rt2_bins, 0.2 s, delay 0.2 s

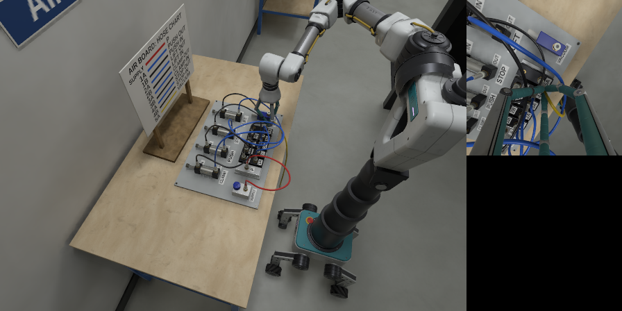R 425 -201 955, -6 0 -100, -100 3 6, 3, tips 0 -6 199, 6 4 200, -9 6 200. Base. Camera 333 582 1841, 17 -53 -83, -95 -30 -1

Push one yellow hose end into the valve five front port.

0 132 126 128 128 128 128 255 128 128 128 128 128 128 128 128 128 128 128 128
